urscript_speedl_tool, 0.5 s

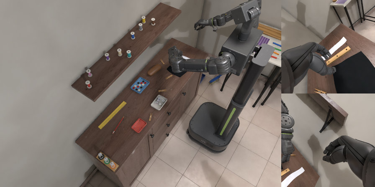R 375 1323 1507, -48 87 14, -83 -50 25, 4, tips 12 31 105, 20 47 105, 5 48 105, -9 34 56, -18 33 50. L 237 1568 1409, 0 100 -1, -56 0 -83, 35, tips 12 -16 104, 20 -63 105, 5 -63 105, -8 -33 56, -18 -33 50. Base. Camera 1903, -6 83 55, 100 7 0

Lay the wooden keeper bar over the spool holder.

speedl(in_tool([-0.001, 0.000, 0.000, 0.00, 0.00, 0.00]), a=5) # right
rq_move(241) # right
set_thumb([0.000, 0.000, 0.000]) # right
set_index([0.000, 0.000, 0.000]) # right
set_middle([0.000, 0.000, 0.000]) # right
set_ring([0.000, 0.000, 0.000]) # right
set_little([0.000, 0.000, 0.000]) # right
speedl(in_tool([0.006, -0.099, 0.092, 0.01, 0.00, 0.07]), a=5) # left
rq_move(145) # left
set_thumb([0.000, 0.000, 0.000]) # left
set_index([0.000, 0.000, 0.000]) # left
set_middle([0.000, 0.000, 0.000]) # left
set_ring([0.000, 0.000, 0.000]) # left
set_little([0.000, 0.000, 0.000]) # left
set_base([0.000, 0.000, 0.000])
